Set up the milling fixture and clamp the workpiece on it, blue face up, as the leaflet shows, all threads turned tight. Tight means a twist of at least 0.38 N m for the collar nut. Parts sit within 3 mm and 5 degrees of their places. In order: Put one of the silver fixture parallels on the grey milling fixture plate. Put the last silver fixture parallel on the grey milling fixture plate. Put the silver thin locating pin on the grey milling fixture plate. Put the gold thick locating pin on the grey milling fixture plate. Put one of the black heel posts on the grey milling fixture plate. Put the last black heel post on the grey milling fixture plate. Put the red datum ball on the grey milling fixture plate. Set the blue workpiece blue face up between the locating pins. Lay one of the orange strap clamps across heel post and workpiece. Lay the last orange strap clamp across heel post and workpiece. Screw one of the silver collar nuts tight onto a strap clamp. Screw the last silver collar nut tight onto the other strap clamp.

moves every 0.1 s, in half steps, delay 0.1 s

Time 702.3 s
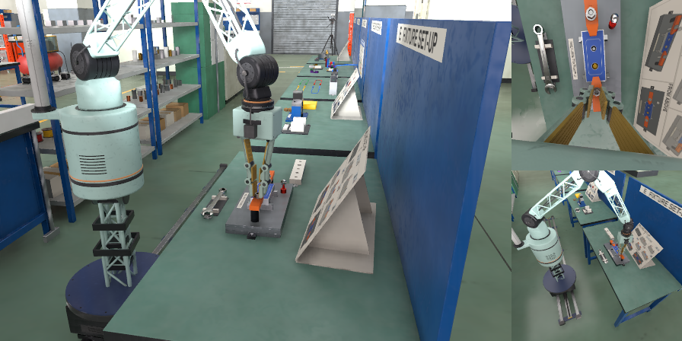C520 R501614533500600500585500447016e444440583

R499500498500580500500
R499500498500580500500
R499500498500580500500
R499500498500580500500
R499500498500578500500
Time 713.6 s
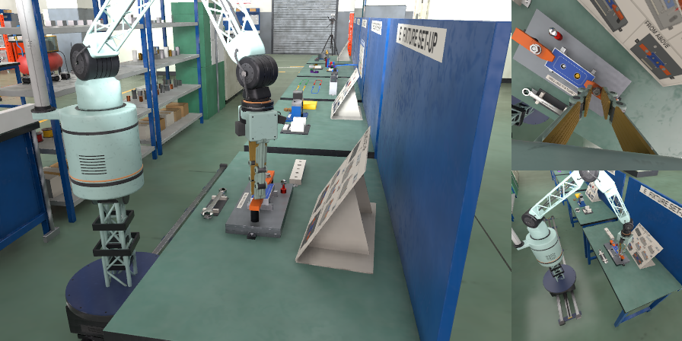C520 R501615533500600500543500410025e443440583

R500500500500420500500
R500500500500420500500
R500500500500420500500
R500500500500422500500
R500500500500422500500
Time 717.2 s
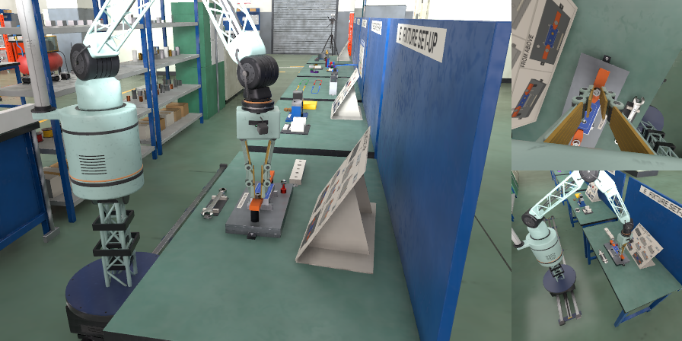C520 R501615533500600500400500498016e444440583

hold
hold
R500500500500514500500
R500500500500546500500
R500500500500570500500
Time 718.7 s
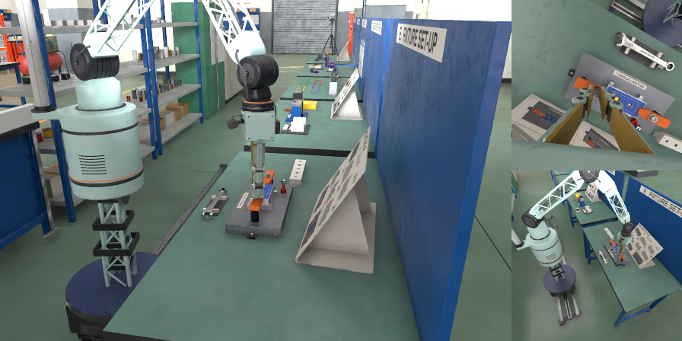C520 R501615533500600500504500600016e444440583

R502500499499578498500
R502500499500578500500
R502500499500580500500
R502500499500580500500
R502500499500578500500
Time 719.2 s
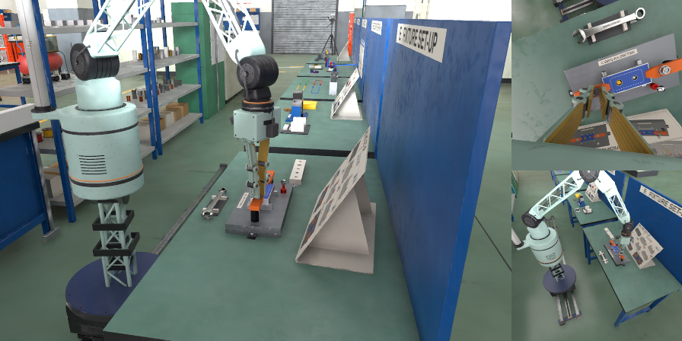C520 R501615533500600500573500568016e444440583

R501500497500578500500
R501500497500580500500
R501500497500580500500
R501500497500580500500
R501500497500580500500
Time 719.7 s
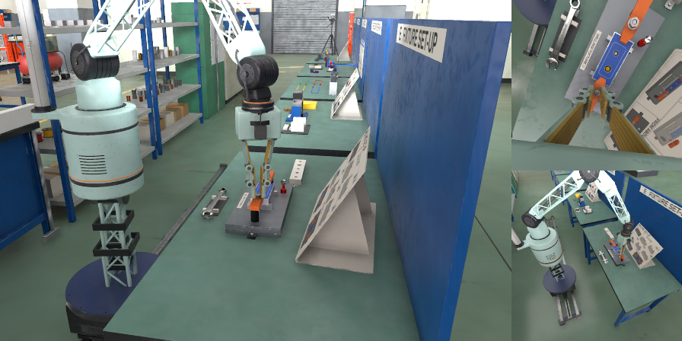C520 R501615533500600500600500498016e444440583

R499500498500580500500
R499500498500580500500
R499500498498576501500
R499500498498558501500
R499500498500542500500
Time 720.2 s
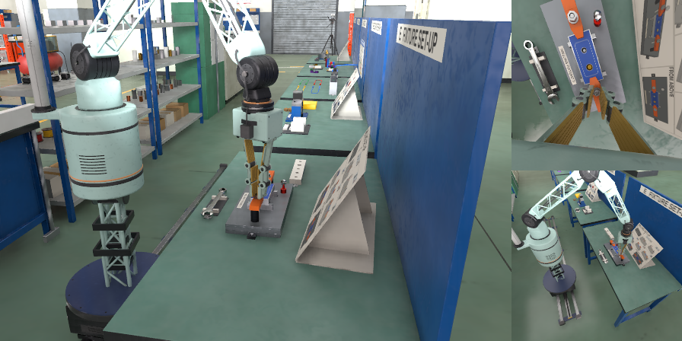C520 R502615533500600500573500432016e444440583

R499500498500534500500
R499500498500532500500
R499500498500534500500
R499500498500534500500
R499500498500534500500
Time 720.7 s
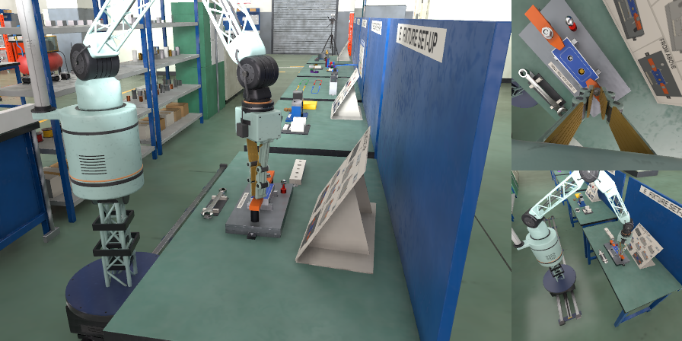C520 R502615533500600500548500412016e444440583

R499500498500534500500
R499500498500534500500
R499500498500534500500
R499500498500536500500
R499500498500534500500
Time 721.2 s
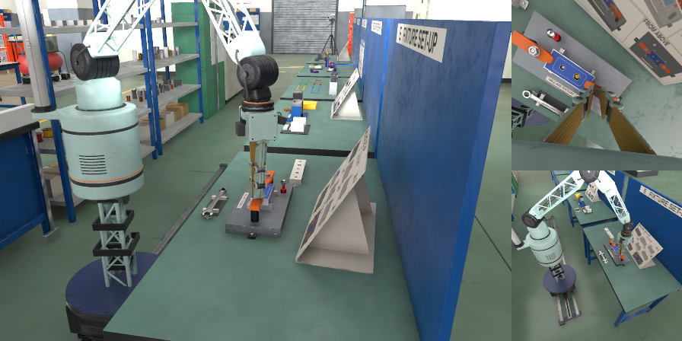C520 R501615533500600500520500402016e444440583

R499500498500522500500
hold
hold
R500500500500506500510
R500500500500506500507
hold
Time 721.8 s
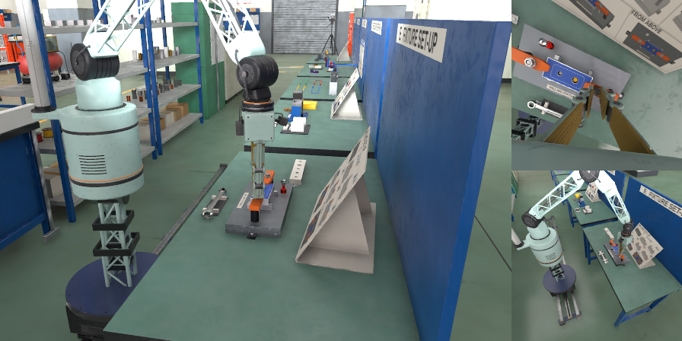C520 R501615533500600500509500400016e444440583

hold
R500496500
R497480499
R494462502
R485442503
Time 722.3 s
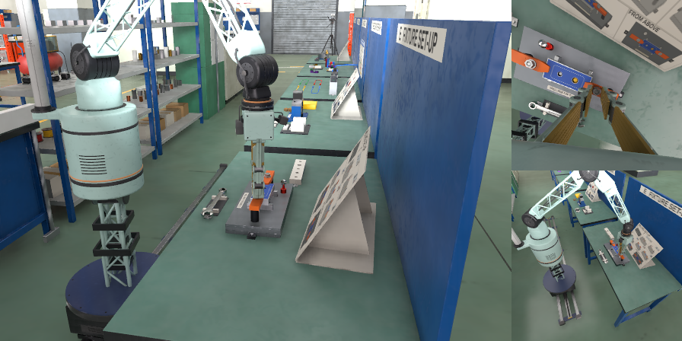C520 R501612533500600500507500400023e442437584

R473430506
R459426510
R453430511
R452444510
R455456508
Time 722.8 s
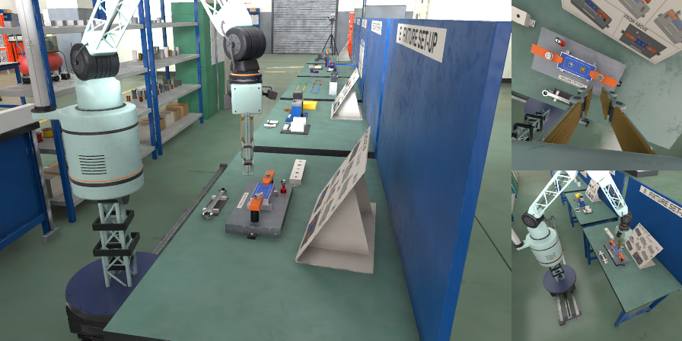C520 R491594535501600499507499400023e429422591

R464472507
R475482506
R488492503
hold
hold
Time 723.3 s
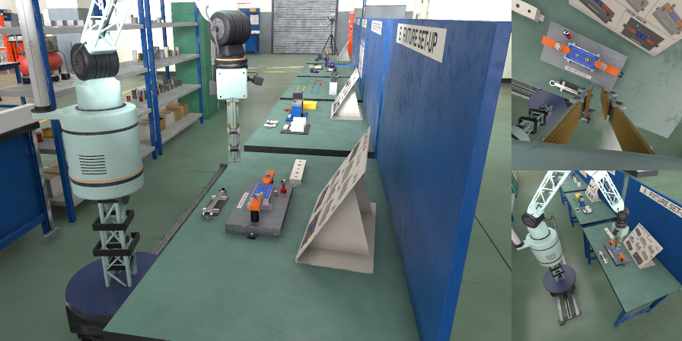C520 R484587536501600500507500400023e425417592

R500500500
hold
hold
hold
hold
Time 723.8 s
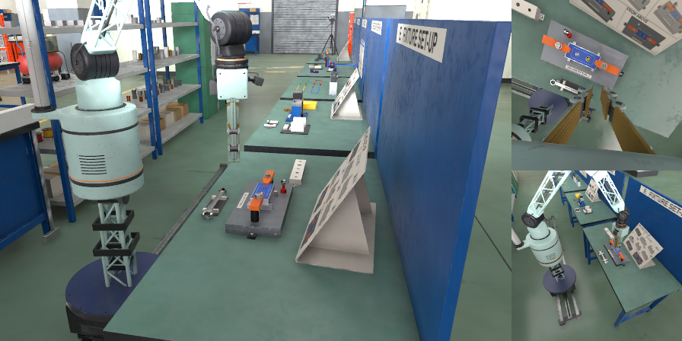C520 R484588536500600500507500400023e425417592

hold
hold
hold
hold
hold
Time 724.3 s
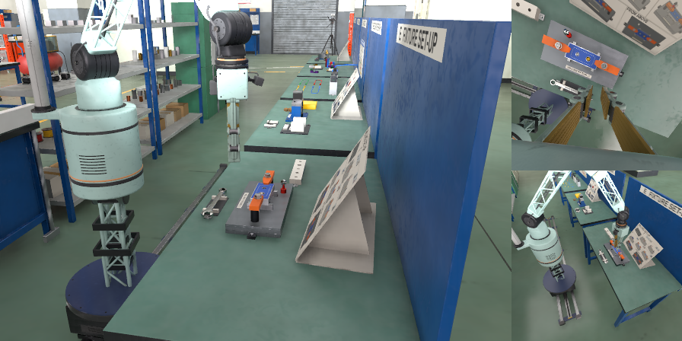C520 R484588536500600500507500400023e425417592

done
